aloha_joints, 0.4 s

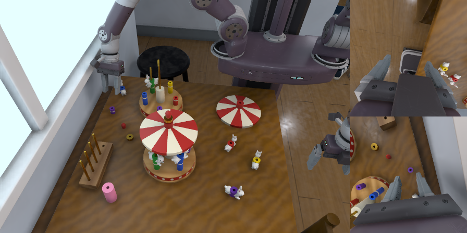R joints 79 45 10 90 33 34 79, 213 -633 113, 32 -3 -95, -11 -99 -1, 41. L joints -6 31 24 92 0 33 6, 467 144 127, 0 0 -100, 0 -100 0, 94. Torso joints 699. Base. Camera 982 -248 829, -67 -11 -73, -16 99 0
[-0.107, 0.535, 0.420, 1.605, 0.001, 0.582, 0.105, 1.00, 1.386, 0.793, 0.176, 1.575, 0.583, 0.589, 1.379, 0.44, 0.699, 0.000, 0.000, 0.000]

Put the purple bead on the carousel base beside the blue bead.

[-0.106, 0.535, 0.420, 1.605, 0.002, 0.582, 0.104, 1.00, 1.390, 0.896, 0.206, 1.490, 0.670, 0.561, 1.260, 0.44, 0.699, 0.000, 0.000, 0.000]
